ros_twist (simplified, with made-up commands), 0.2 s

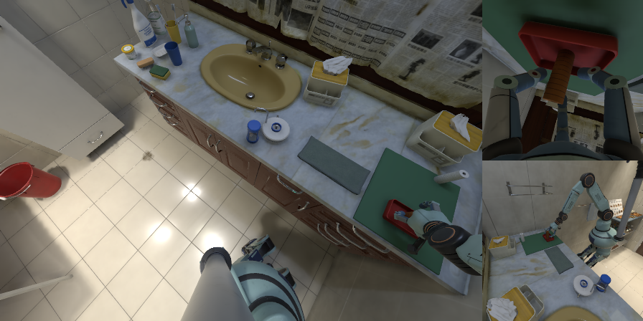R 563 -8 72, 63 3 -78, 2 100 6, 55, tips 0 -36 146, 31 17 147, -31 17 146. Camera 2 260 671, 19 34 -92, 87 -49 0

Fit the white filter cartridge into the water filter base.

twist: {linear: {x: 0.005, y: -0.009, z: 0.058}, angular: {x: -0.04, y: 0.02, z: -0.04}}
gripper: {position: 0.058}
thumb: {thumb_x: 0.000, thumb_y: -0.008, thumb_z: 0.000}
index: {index_x: 0.010, index_y: 0.012, index_z: 0.003}
middle: {middle_x: -0.010, middle_y: 0.010, middle_z: 0.000}
